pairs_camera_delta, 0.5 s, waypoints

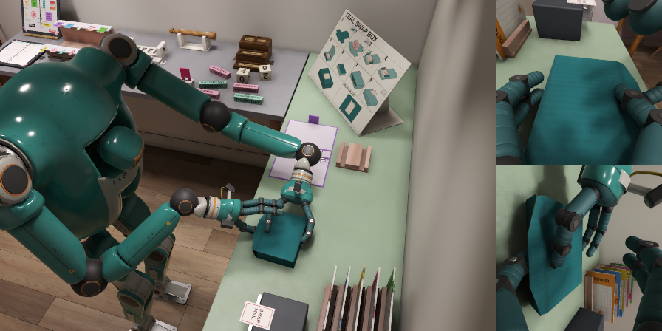R 54 149 1110, 93 24 30, 38 -56 -74, 111, tips 0 -65 145, 12 63 147, -12 63 147. L 104 183 1118, -29 92 -28, -94 -24 23, 85, tips 0 52 145, 12 -50 147, -12 -51 146. Base. Camera 989, -5 -68 -73

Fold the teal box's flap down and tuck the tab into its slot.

R: position x=+1 y=-2 z=-5 rotation rx=+0.1 ry=+3.6 rz=-2.7 grip=-2 thumb thumb_x=+0 thumb_y=+3 thumb_z=+1 middle middle_x=+0 middle_y=+1 middle_z=+0 | L: position x=+0 y=+1 z=+2 rotation rx=+0.2 ry=+0.1 rz=-0.2 grip=-1 thumb thumb_x=+0 thumb_y=+0 thumb_z=+1 index index_x=+0 index_y=-1 index_z=+0 middle middle_x=+0 middle_y=+2 middle_z=+0 | base forward=+0 left=+0 turn_left=+0.0
